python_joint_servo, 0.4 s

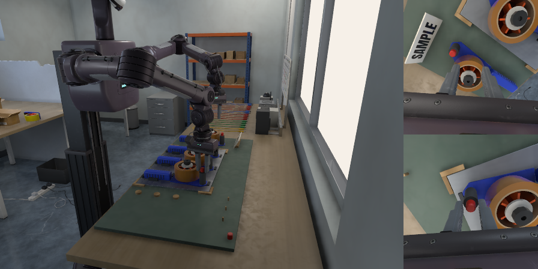R joints 95 25 -115 94 -66 3 82, 478 -103 90, 0 0 -100, -97 24 0, 25. L joints 123 63 -133 109 -72 9 -109, 441 337 177, 0 -1 -100, -88 -48 1, 36. Torso joints 793. Base. Camera 698 -1017 551, -22 92 -32, 97 23 -1
right.servo_j([1.651, 0.441, -2.009, 1.633, -1.159, 0.046, 1.427])
right.gripper.move(0.025)
left.servo_j([2.144, 1.099, -2.329, 1.901, -1.261, 0.164, -1.908])
left.gripper.move(0.036)
torso.move(0.793)
base.move(0.000, 0.000, 0.000)

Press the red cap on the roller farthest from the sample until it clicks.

right.servo_j([1.672, 0.454, -1.995, 1.653, -1.181, 0.059, 1.432])
